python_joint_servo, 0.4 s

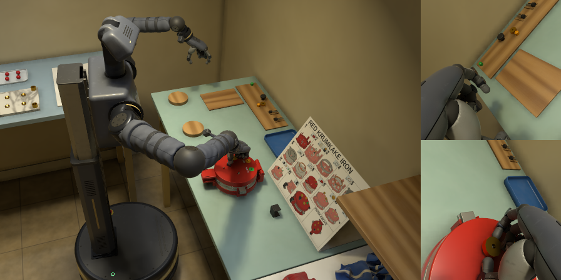R joints 119 59 -136 120 82 -29 18, 479 -199 77, 0 0 -100, 71 71 -1, 17, tips 17 25 107, 17 69 107, 6 44 74, -10 41 64, -22 39 59. L joints 117 94 -106 120 83 -65 18, 451 402 183, 0 0 -100, -98 18 0, 42, tips 15 -7 118, 15 -86 120, 7 -43 74, -10 -40 66, -21 -39 59. Torso joints 687. Base. Camera 67 -1402 1295, 19 73 -66, 98 -22 4
right.servo_j([2.078, 1.027, -2.376, 2.093, 1.423, -0.509, 0.306])
right.gripper.move(0.017)
right.move_thumb(0.017, 0.025, 0.107)
right.move_index(0.017, 0.069, 0.107)
right.move_middle(0.006, 0.044, 0.074)
right.move_ring(-0.010, 0.041, 0.064)
right.move_little(-0.022, 0.039, 0.059)
left.servo_j([2.043, 1.638, -1.849, 2.096, 1.451, -1.133, 0.311])
left.gripper.move(0.042)
left.move_thumb(0.015, -0.007, 0.118)
left.move_index(0.015, -0.086, 0.120)
left.move_middle(0.007, -0.043, 0.074)
left.move_ring(-0.010, -0.040, 0.066)
left.move_little(-0.021, -0.039, 0.059)
torso.move(0.687)
base.move(0.000, 0.000, 0.000)

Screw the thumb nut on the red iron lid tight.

right.servo_j([1.805, 1.052, -2.041, 1.897, 2.005, -0.737, -0.697])
right.move_thumb(0.017, 0.025, 0.106)
right.move_index(0.016, 0.070, 0.107)
right.move_ring(-0.010, 0.041, 0.066)
right.move_little(-0.022, 0.040, 0.059)
left.servo_j([2.041, 1.639, -1.851, 2.095, 1.450, -1.128, 0.310])
left.move_ring(-0.010, -0.040, 0.065)
torso.move(0.688)
